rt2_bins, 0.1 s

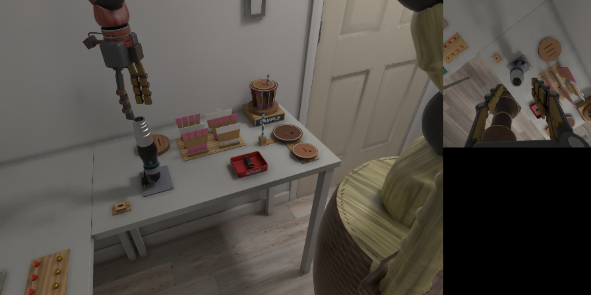R 641 337 305, 2 0 -100, 70 -71 1, 70. Base. Camera -70 489 667, 69 -39 -61, -53 -84 -6

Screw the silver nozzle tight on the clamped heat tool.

0 118 123 135 131 120 132 100 128 128 128
